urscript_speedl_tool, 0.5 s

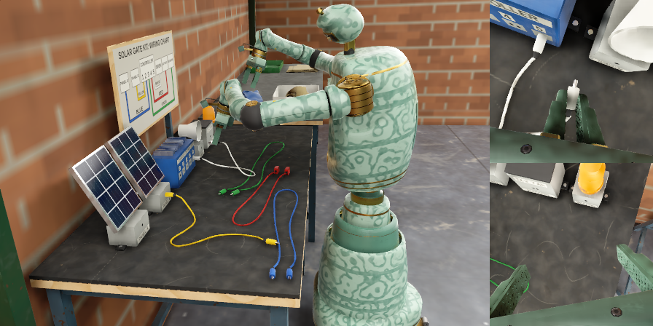R 3 385 1989, -37 92 -12, -31 0 95, 110. L -136 535 1629, -34 94 1, 4 0 100, 13. Base. Camera 1465, -1 36 93, 100 4 0

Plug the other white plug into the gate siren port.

speedl(in_tool([0.000, 0.000, 0.000, 0.00, 0.00, 0.00]), a=5) # right
rq_move(0) # right
speedl(in_tool([0.009, 0.108, 0.087, -0.07, 0.00, 0.19]), a=5) # left
rq_move(255) # left
set_base([0.000, 0.000, 0.000])
